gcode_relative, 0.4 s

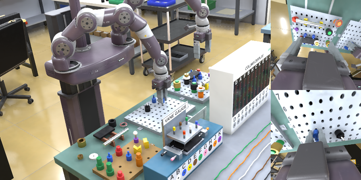R 347 138 53, -1 0 -100, 1 -100 0, 21. L 403 424 215, 0 0 -100, 0 -100 0, 94. Base. Camera 1320 -1019 892, -63 63 -46, 74 67 -10

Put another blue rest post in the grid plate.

T1 G91 G1 X1.2 Y0.2 Z-8.2 A0.0 B0.0 C0.0 S0.0
